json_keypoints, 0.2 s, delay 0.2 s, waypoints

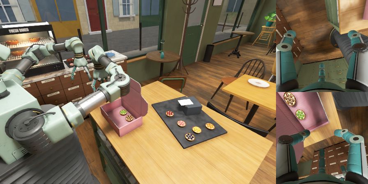R 486 -17 200, 0 0 -100, -31 95 0, 74, tips 0 -45 146, 40 23 147, -39 22 146. L 513 231 209, 0 0 -100, 0 -100 0, 142, tips 0 82 147, 71 -41 147, -71 -41 147. Base. Camera -5 -689 687, 67 51 -54, 61 -79 0
{"right": {"points": [486.2, -16.3, 319.7, 500.7, -61.6, 199.9, 471.9, 27.9, 199.5], "thumb": [0.0, -44.8, 146.3], "index": [39.6, 22.9, 146.6], "middle": [-38.5, 22.2, 146.1]}, "left": {"points": [513.3, 231.3, 329.5, 513.3, 149.9, 209.7, 513.3, 312.0, 209.3], "thumb": [0.0, 82.0, 146.6], "index": [71.1, -41.1, 146.5], "middle": [-71.1, -41.0, 146.5]}, "base": [0.0, 0.0, 0.000]}

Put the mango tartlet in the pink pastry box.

{"right": {"points": [487.2, -17.7, 319.4, 501.7, -63.0, 199.5, 472.7, 26.9, 199.2], "thumb": [0.0, -45.0, 146.3], "index": [39.6, 22.7, 146.6], "middle": [-38.8, 22.5, 146.1]}, "left": {"points": [514.1, 229.9, 329.4, 514.1, 148.8, 209.4, 514.0, 310.9, 209.3]}, "base": [-28.5, -122.7, 0.148]}
